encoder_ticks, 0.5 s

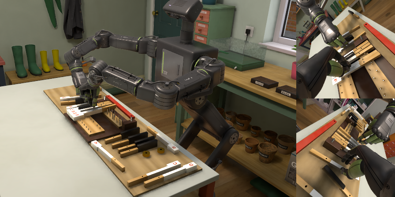R joints 94 56 -99 92 126 -63 -64, 469 -188 55, 0 1 -100, 1 100 1, 15, tips 15 32 124, 24 62 125, 6 62 125, -10 40 66, -22 39 59. L joints 85 14 -77 77 99 -69 -30, 491 -48 87, 0 0 -100, 1 100 0, 0, tips 14 -41 124, 23 -48 125, 6 -51 125, -10 -40 61, -21 -40 55. Torso joints 351. Base. Camera 1024 1142 675, -53 -75 -40, -83 56 4
3118,2690,921,3099,3487,1328,1320,15,15,32,124,24,62,125,6,62,125,-10,40,66,-22,39,59,3010,2206,1169,2926,3179,1266,1703,0,14,-41,124,23,-48,125,6,-51,125,-10,-40,61,-21,-40,55,351,0,0,2048

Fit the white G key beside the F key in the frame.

3118,2691,921,3097,3487,1326,1319,15,15,32,124,24,62,126,6,61,124,-10,41,65,-21,39,59,3010,2206,1170,2927,3179,1267,1703,0,15,-44,122,23,-49,124,6,-48,124,-10,-41,61,-21,-40,56,351,0,0,2048
